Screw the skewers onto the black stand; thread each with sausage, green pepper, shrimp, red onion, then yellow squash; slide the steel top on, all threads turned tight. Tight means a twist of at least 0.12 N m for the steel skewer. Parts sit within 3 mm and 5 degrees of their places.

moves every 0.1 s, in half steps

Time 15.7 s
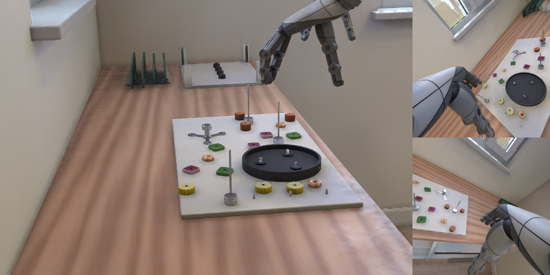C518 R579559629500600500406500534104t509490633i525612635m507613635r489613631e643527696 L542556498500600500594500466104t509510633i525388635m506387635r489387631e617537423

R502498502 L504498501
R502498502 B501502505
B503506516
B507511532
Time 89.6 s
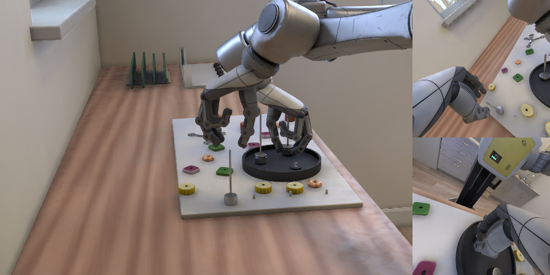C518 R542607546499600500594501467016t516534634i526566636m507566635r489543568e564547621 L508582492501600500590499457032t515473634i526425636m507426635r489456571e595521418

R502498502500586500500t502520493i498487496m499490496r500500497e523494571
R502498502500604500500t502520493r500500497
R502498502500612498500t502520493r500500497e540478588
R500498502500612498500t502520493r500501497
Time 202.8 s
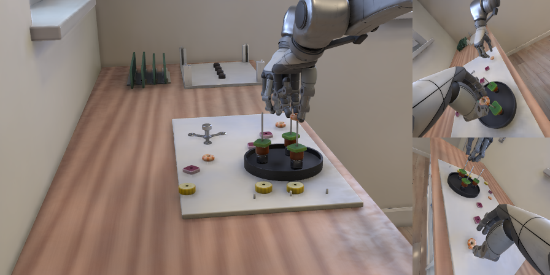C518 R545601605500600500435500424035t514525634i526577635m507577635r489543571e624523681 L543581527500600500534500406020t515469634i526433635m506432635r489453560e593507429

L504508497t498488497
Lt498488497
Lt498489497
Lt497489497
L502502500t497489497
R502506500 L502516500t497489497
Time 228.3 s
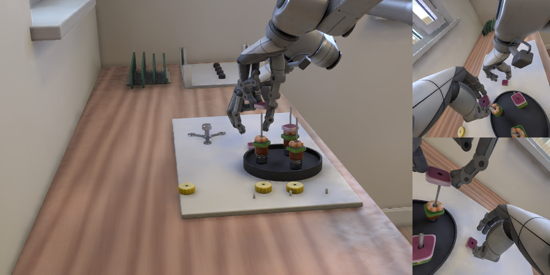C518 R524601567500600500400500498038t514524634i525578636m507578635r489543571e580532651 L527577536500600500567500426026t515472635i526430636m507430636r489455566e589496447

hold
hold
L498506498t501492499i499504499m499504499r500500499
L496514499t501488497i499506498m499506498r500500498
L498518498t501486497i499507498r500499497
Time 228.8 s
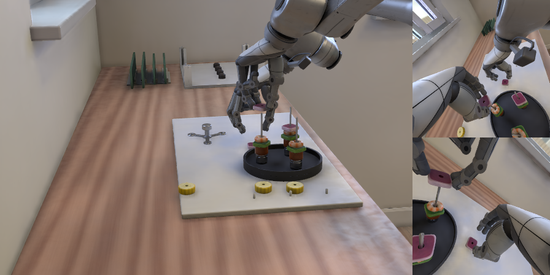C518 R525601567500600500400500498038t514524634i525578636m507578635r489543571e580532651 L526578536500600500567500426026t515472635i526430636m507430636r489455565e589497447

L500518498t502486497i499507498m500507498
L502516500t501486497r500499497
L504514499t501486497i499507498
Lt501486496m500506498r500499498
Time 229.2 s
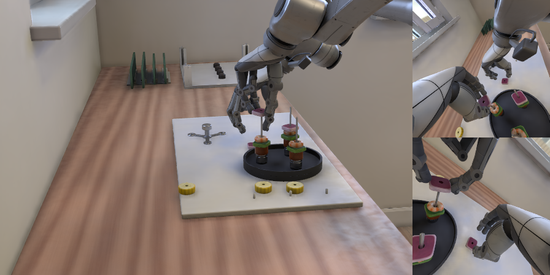C518 R525601567500600500400500498038t514524634i525578636m507578635r489543571e580532651 L526581536500600500567500426025t515472635i525431635m507431635r489454562e588499447

Lt501486496
L502510498t501486497
Lt501486497
R502500500 Lt501489498i500504499m500504499
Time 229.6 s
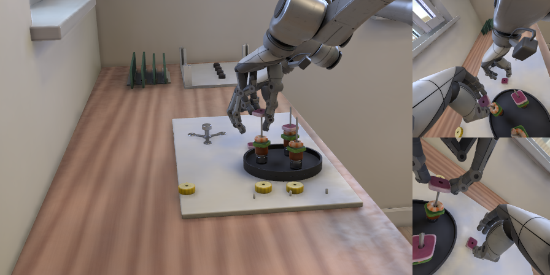C518 R525601567500600500400500498038t514524634i525578636m507578635r489543571e580532651 L526581536500600500567500426025t515473634i526431635m507431635r489453561e587499447

R502508500500502500500e497500496 L504504497t500496500i500501500m500501500
R502518500 L502500498t500501500i500499500m500499500
R502530500500502500500 L502498500
R502540500500504500500 L504498499i500499500
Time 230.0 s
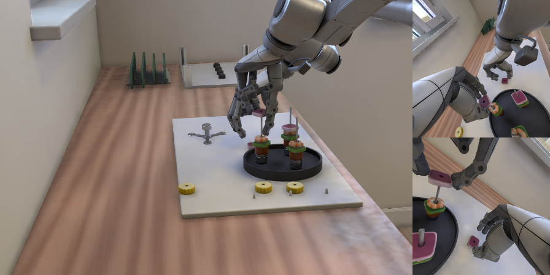C518 R525605567500600500400500499038t514524634i525578636m507578635r489543571e579534651 L526581536500600500567500426028t514474635i526430635m507430636r489453561e588499447

R502534500 L505494497500500498500t500501500i500499500m500499500
R504524499t500501500i500498500m500498500 L505488495501500496500t500502500i500497500m500497500
R504512499t501504500i500495500m500495500 L505484497t499504500i500496500m500495500
L505484497502500498500t500502500m500497500e501492504
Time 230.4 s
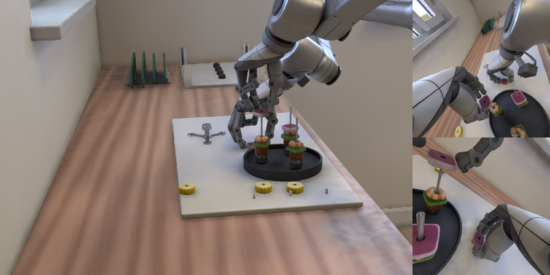C518 R525611567500600500400500501035t514525634i525576636m507576635r489543571e579538650 L526579536502600500567499426033t514476634i526427635m507427636r489453561e588498447

Rt501504500i500495500m500495500 L504490497t500499500i500497500m500496500r500502504
Rt500503500i500494500m500495500 L502494498500500498500r500501506
Rt500503500m500495500 Lr500501506
R502500498t500498500i500494500m499500500 Lt501497500i500502500m500503500r500502507
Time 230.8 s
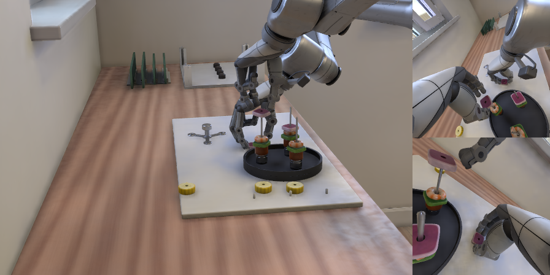C518 R525610567500600499400500501027t515527634i525571636m507571636r489543571e578538650 L526578536503600500567498426035t514475634i526424635m507423636r489455566e589497447

Rt500503499i500498499m499499499 Lt501494500i500506500m500507500
Rt500505499m500498499r500500498 Lt502491500i500509500m500510500
Rt501507499i500499499m500497499r500500497 Lt502489500i500511500m500511500
Rr500500497 Lt502490500i500505500m500506500
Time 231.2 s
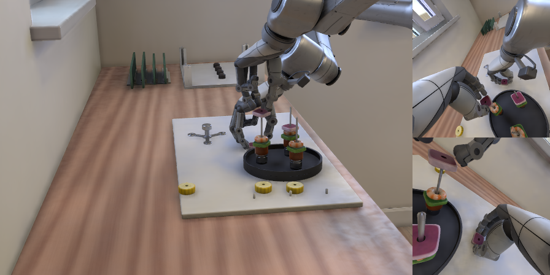C518 R525611567500600500400500501027t515527634i526570635m507570635r489543569e578538650 L526578536503600500567498426018t516467634i526433636m507433636r489457571e589497447

Rt500505500r500500497 Lt501496500i500506500m500505500
Rr500501498 Li500502499m500502499
R502500500 Lt500497499i499504499m500504499r500500499
L502502500t500499500i500501500m500501500r500500501
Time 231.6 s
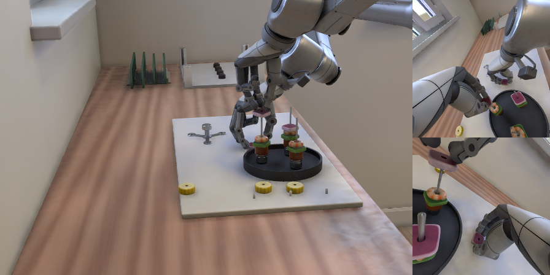C518 R525610567500600500400500501026t515528634i526570635m507570635r489544566e578538650 L526578536503600500567498426008t516462634i526438635m507438635r489457571e589497447

L502514500t500497499i500501500m500501499r500499500
L504528499t500497499i500501500m500501499r500499498
L504540497t500500501i500500501m500499500r499500500
L503556495t500501500i500499500r500501501
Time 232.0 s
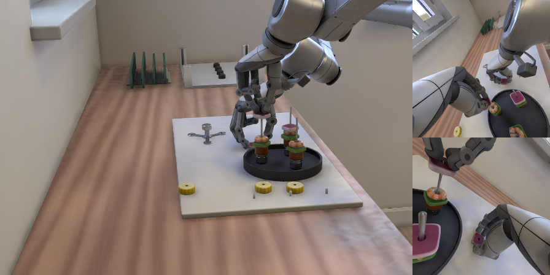C518 R525610567500600500400500501026t515528635i526571635m507571635r489544566e578538650 L526581536503600501567498426002t517458633i525440635m507441633r489456570e587499447

L501556496t500499500i499500500m500499501r500501500
L501550496r500500497
L501536496r500500497
Li501499500m500499501r500500497
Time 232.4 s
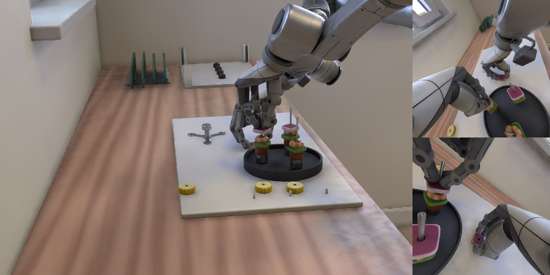C518 R525610567500600500400500501026t515528635i526570635m507570635r489544566e578538650 L526589536503600501567498426000t517458633i524442634m507441633r489457568e585504447

Lt500499500r500499498
Lr500499498
hold
L502516498
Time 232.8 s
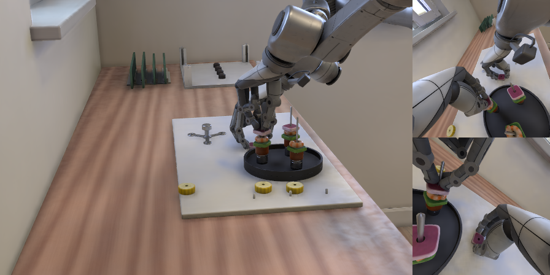C518 R525610567500600500400500501026t515528635i526570635m507570635r489544566e578538650 L526589536503600501567498426000t517458634i525442634m507441634r489456566e585504447

L502522498e493510506
L502528498
L502528498
hold
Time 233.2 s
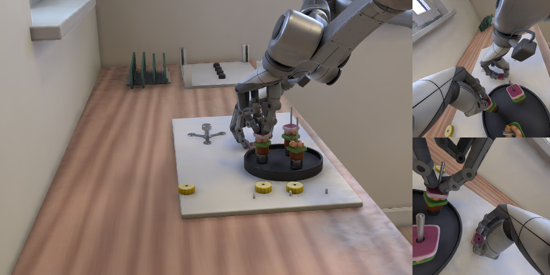C518 R525610567500600500400500501026t515528635i526570635m507571635r489544566e578538650 L526591536503600501567499426000t517458634i525442633m507442633r489456566e584505447

hold
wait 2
L501520496
hold
hold
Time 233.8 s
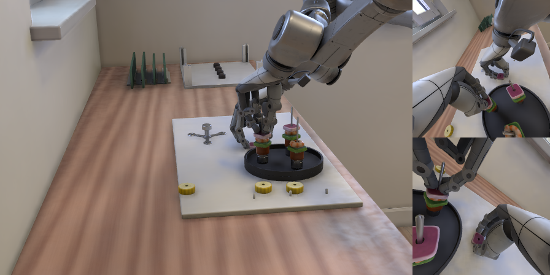C518 R525610567500600500400500501026t515528635i526570635m507571635r489544566e578538650 L527591536503600501567499426000t517458633i525442634m507442633r489456566e584505447

hold
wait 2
L499510496i500499501r500500499
L499500496t499500500i500498501m500498501r500500501
L499494496t499505501i500494502m500494502r500501503
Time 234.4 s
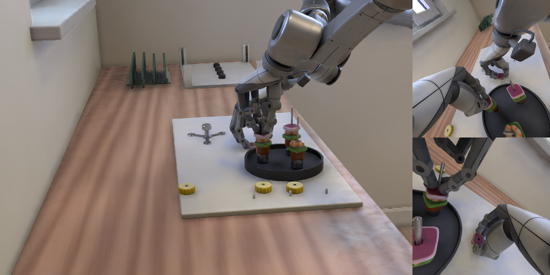C518 R525610567500600500400500501027t515527635i526570635m507570635r489544566e578538650 L526591536504600500567498426001t517458634i525441634m507440634r489456566e584505448

L502486498t498511501i501488502m500489502r500501505
L504476499t498514501i500485501m500486501r500501505
R502498500 L504464497t500501500i500499500m500499500r500500503
R504484499 L502448489t500500499i500501500m500501500e516470499
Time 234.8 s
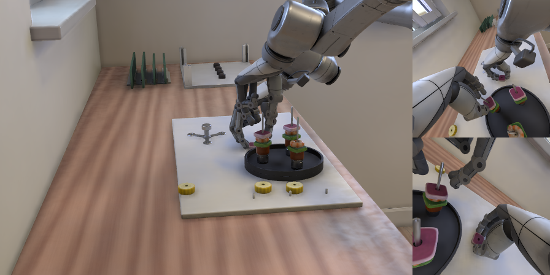C518 R525610567501600500400501501026t515527635i526570635m507570635r489544566e578538650 L526586535503600500567498426021t516468635i525430636m507431636r489457571e586502447

R505462495500498502500 L501440477500498502500t500501500i500500499m500499500e522468489
R512434479500492502500 L503452465500496502500t499507500i500493500m500493500e522478477
R519412461500484500500 L503476453500494502500t498510500i500490500m500490500e518494470
R526404446502478500500 L498506433500492502500e516506460
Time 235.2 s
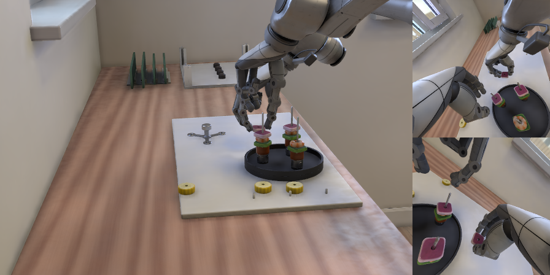C518 R527596562500600500400500493026t515528635i526570635m507570635r489544566e579531649 L526578528502600501570499428034t515474634i526424636m507424636r489457572e591496442

R528406437502474500500 L496532421498490502500
R532412428500470500500 L498552419498490502500
R535418423500468500500e493448465 L498566423498492502500t500501500
R538432419500466500500 L498572433500492502500
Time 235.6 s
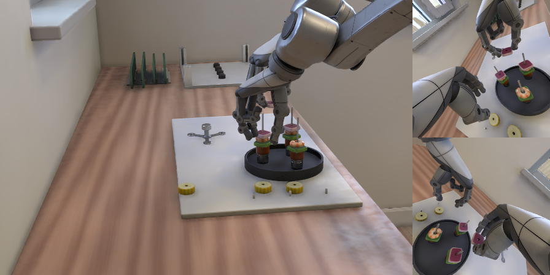C518 R534578547499600500404500471026t515528635i526570635m507570635r489544566e578519643 L525589511500600500574500433039t514477634i526422636m507422636r489457572e594502431

R540448414500464500500 L499570447500494502500
R540476416500464498500 L501558465500496500500
R538500425500466498500 L503540483
R529514443498474500500 L501518496
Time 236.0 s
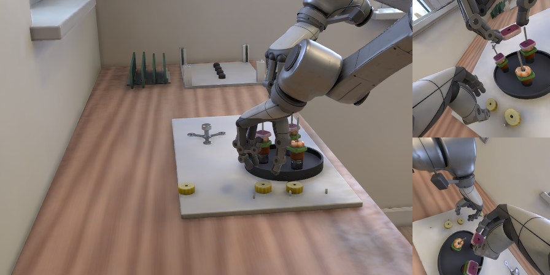C518 R542575530500600501414501448026t515528635i526570635m507570635r489544566e574515634 L525600504500600500576500435039t514477634i526422636m507422636r489457572e594512425

R521516461498482500500 L502504502
R512510481498490500500e491506487
hold
hold
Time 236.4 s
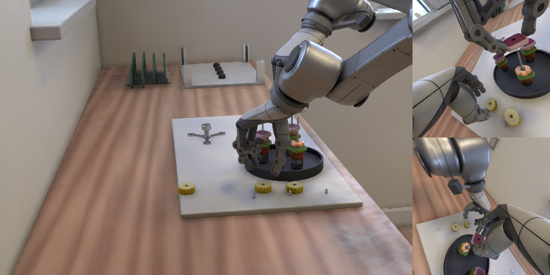C518 R543576526500600500418500443026t515528635i526570635m507570635r489544566e572517630 L525600505500600500576500435039t514477634i526422636m507422636r489457572e593512424

hold
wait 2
L502500502
R503500504 L501500504
hold
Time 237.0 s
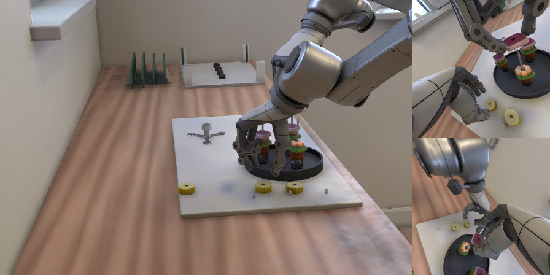C518 R543577526500600500418500443026t515528635i526570635m507570635r489544566e572517631 L524601505500600500576500435039t514477634i526422636m507422636r489457572e593513424

hold
R502498502
hold
R502502500t502509497i499496499m500497499r500500498
R504510497t502513497i499495499m500495499r500500497
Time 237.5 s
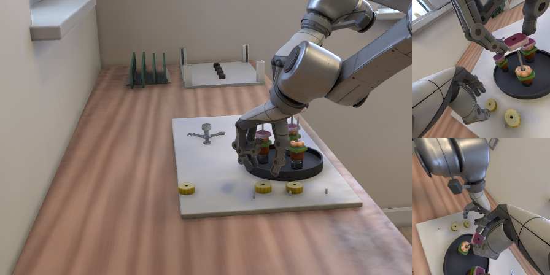C518 R543577527500600500418500443026t515528635i526570635m507570635r489544566e572517631 L524601505500600500576500435039t514477634i526422636m507422636r489457572e593513425

R504516497
R502518500i499494499m500494498r500501497
R502516502
R502514502r500501498
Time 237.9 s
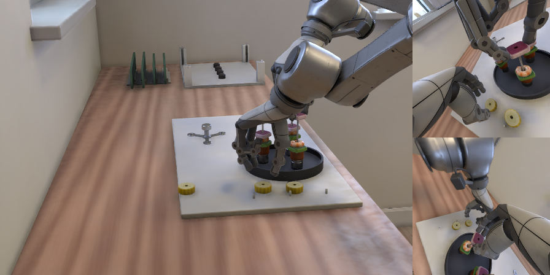C518 R543580526500600500418500443025t515529634i525570636m507570635r489545562e571520631 L524601505500600500576500435039t514477634i526422636m507422636r489457572e593513425

R502512502t502512497r500501498
hold
hold
hold
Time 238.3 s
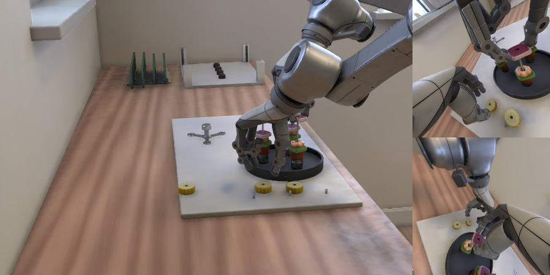C518 R544582526500600500418500443025t515528634i525569636m507569635r489546560e571521631 L524601505500600500576500435039t514477634i526422636m507422636r489457572e593513425

hold
R502518500t502515496i500494498m500494498 L502508502
R502534500t502516496 L502518502500498500500
R500550500t502516496 L502532502
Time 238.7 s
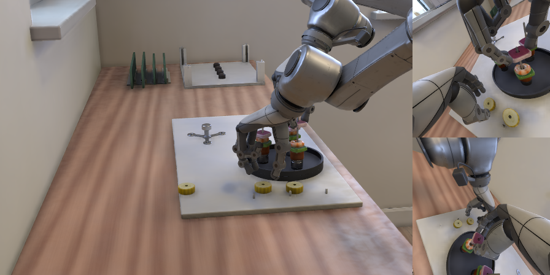C518 R544586526500600500418500443024t515528634i526569635m507569635r489546560e570523630 L524603505500600500576500436039t514477634i526422636m507422636r489457572e592514424

R500556500t502516496 L502540502e488534500
R502548500t502516496 L502536502e488530502
R502534502t502516496 L502526500t500498500i500502500m500502500e492524500
R502518502 L502510500t501495500i500506500m500506500e494514501
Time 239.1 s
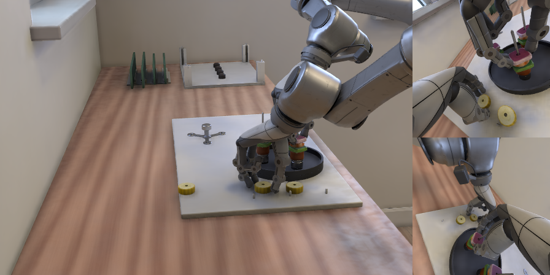C518 R544593526500600500418500443025t515528634i526569635m507570635r489546560e569529630 L525610505500600500576500436037t514476634i526423636m507423636r489457572e591520424

L502504500e496506503
Lt501496500i500506500m500506500e497500505
Lt500500501i500506500m500506500
Lt500501500i500503500m500501500
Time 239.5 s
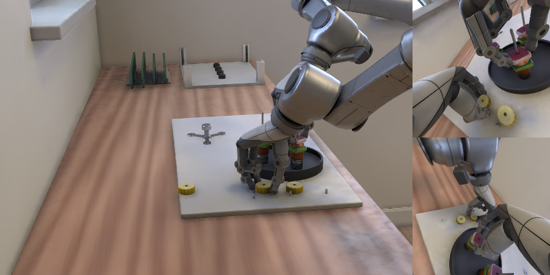C518 R544593527500600500418499443025t515529634i526569635m507570635r489546560e569529630 L525610505500600500576500436029t514474635i526429636m507429636r489457572e590521424

R502508500 Lt500494499i500502499m500502499r500500499
Lt501487497i499503499m500503498r500500497
L502500500t502483496i499505498m500506497
Lt501485496i499506498r500500497
Lt501485497i499508498m500508498r500500497
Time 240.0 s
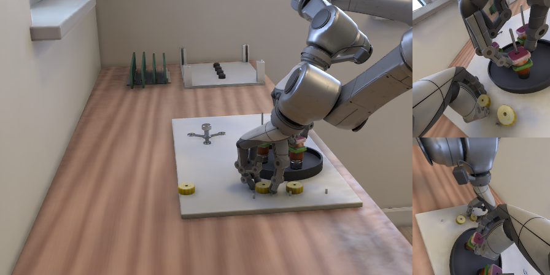C518 R543593526500600500418500443025t515529634i526570635m507570635r489546560e569529630 L525610505500600500576500436027t515472634i526429635m507428635r489457569e590521424

Lt501486497r500500497
R502506500t502509498i499496499m499496499 Lt501487497r500500497
R502502500t500501500i500499500m500499500 Lt501487497i499507498r500499497
R504500499t500499500i500501500m500501500 Lt501487497m499507497r500499497
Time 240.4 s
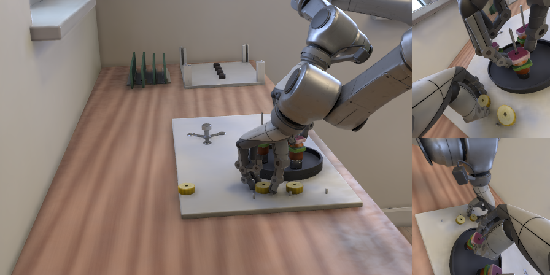C518 R543593526500600500418500443026t515528634i526570635m507570635r489546560e569529630 L525610505500600500576500435027t515472634i526429635m507429636r489456565e591521424

R504500501500502500500 Lt501488497r500499497
Rt500499500i500501500m500501500 Lt501488497m499506498r500499497
R502500500i500501500m500501500 Lt501488497i499506499m500506498
R502492500t499496500i500505500m500505500
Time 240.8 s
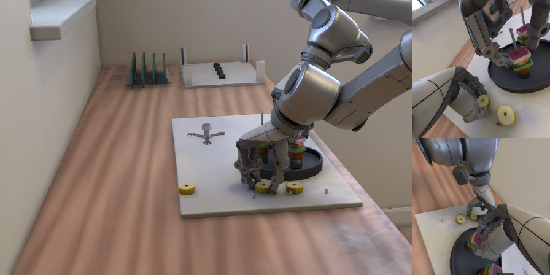C518 R543593526500600500417500444029t515526634i526571635m507572635r489546560e569529630 L525610505500600500576500436027t515472634i526429635m506429635r489455561e591521424

R502478500t499493500i500508500m500508500r500498505 Lt501488497r500498499
R500458508t499495500r500497507e510468508 L502492502t501488497
R492436522t500498500m500503500r500498508e520450520 L505476503t501488497
R482424542t500501500r500499506 L508454511498500502500t501488497
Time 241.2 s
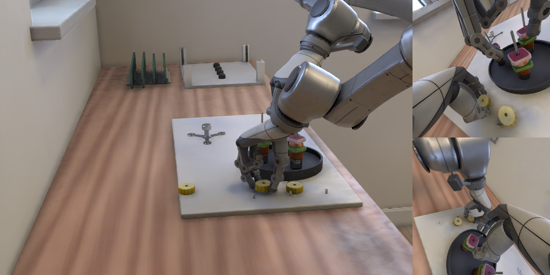C518 R542586528500600500417500444042t514521634i526579635m507579635r489543567e571523632 L525608505500600500576500436027t515472634i526429636m507429635r489453560e591519424

R476424560r500500504 L513430526t501488497
R469434576 L521414543t501488497
R462448585 L528410556t501488497e508430537
R459464590r500500501 L532416565t501488497
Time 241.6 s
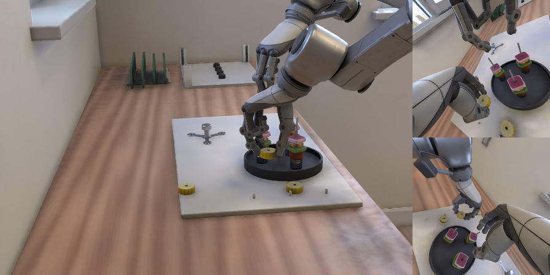C518 R536572543500600500417500444041t514522634i526579635m507579635r489543571e580515644 L528592513499600500576501436027t515472634i526429636m507429635r489453560e593507428

R456480595500498500500 L535420570t501488497
R458494594e541502553 L538430578t501488497
R459498590 L542442585t501488497
R467500576 L544458587t501488497m500505498e488468560
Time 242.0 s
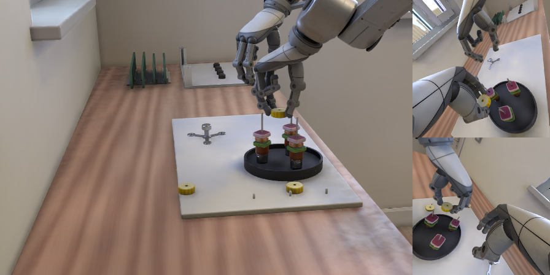C518 R527570562500600499418500443041t514522634i526579635m507579635r489543571e590515657 L536578529499600500576500436027t515472634i526429636m507429635r489453560e593496438

R475500556 L544480583t501488497e484482560
R486498531 L537496572t501488497e479494555
R496498511 L527506552t501488497
L519508531t501488498
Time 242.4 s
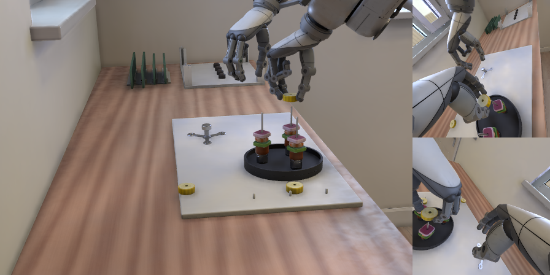C518 R523570571500600499418500443041t514522634i526579635m507579635r489543571e593516660 L543576545499600499577500436027t515472634i526429636m507429635r489453560e590494449

Lt501488498
L504500501t501488497
Lt501488497
Lt501488497i499506498
